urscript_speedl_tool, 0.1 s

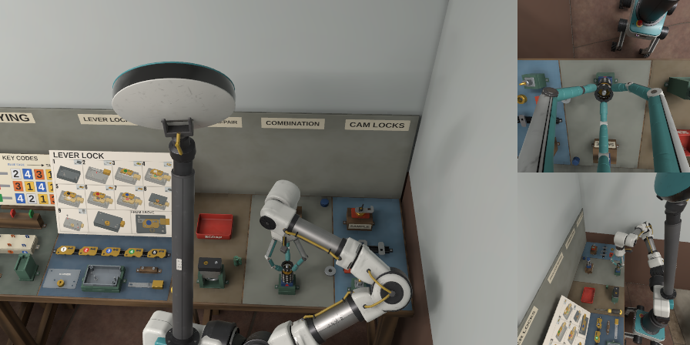R 39 1541 1001, 4 99 -9, -83 9 55, 33, tips 0 -22 200, 19 12 199, -21 12 199. Base. Camera 1668, -2 74 67, 100 3 0

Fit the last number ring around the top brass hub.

speedl(in_tool([-0.001, 0.005, 0.006, 0.04, 0.01, 0.00]), a=5)
rq_move(229)
set_thumb([0.000, 0.000, 0.000])
set_index([0.000, 0.000, 0.000])
set_middle([0.000, 0.000, 0.000])
set_base([0.000, 0.000, 0.00])
